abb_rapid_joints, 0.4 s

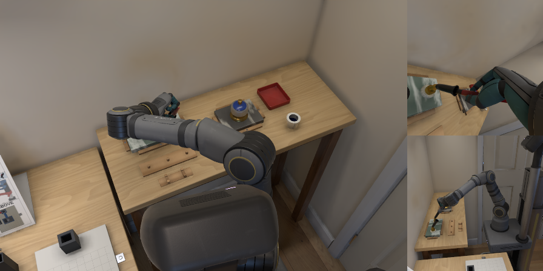R joints 30 21 70 97 -78 98 99, 481 32 137, 9 -42 -90, 55 -74 40, 2, tips 13 28 104, 13 50 106, 6 37 57. Torso joints 349. Base. Camera -182 220 941, 55 -23 -80, -41 -91 -2
MoveAbsJ [30.3,20.9,70.4,97.3,-77.9,97.5,99.2], vmax, fine, tool0;
g_MoveTo 2.3;
Set_thumb [13.1,28.3,104.0];
Set_index [13.1,49.5,105.7];
Set_middle [5.7,36.9,57.4];
Set_torso [348.7];
Set_base [0.0,0.0,0.0];

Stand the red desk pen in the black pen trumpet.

MoveAbsJ [23.4,27.0,65.9,93.0,-82.2,101.4,97.1], vmax, fine, tool0;
g_MoveTo 0.6;
Set_thumb [13.7,32.7,102.5];
Set_index [14.4,44.5,103.7];
Set_middle [5.7,36.9,57.5];
Set_base [0.1,0.0,0.0];
